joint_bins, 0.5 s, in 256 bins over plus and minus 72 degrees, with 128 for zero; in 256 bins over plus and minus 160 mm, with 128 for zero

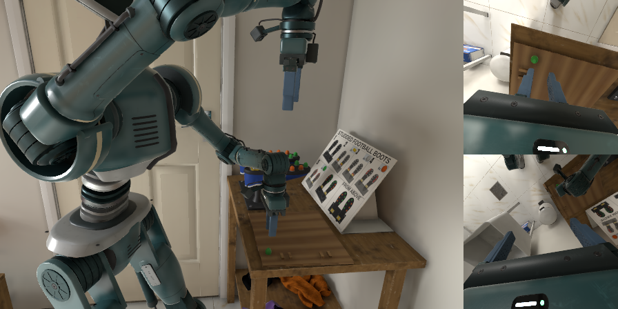R joints 129 2 -97 71 128 -97 69, 413 52 487, 0 0 -100, 0 100 0, 110. L joints 26 39 -44 115 47 -103 74, 371 194 81, 0 0 -100, -39 92 0, 28. Torso joints 438. Base. Camera 475 -613 583, -26 91 -32, 96 28 2

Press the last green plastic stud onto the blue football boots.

128 128 128 128 128 128 128 255 127 123 124 123 123 131 129 64 128 128 128 128
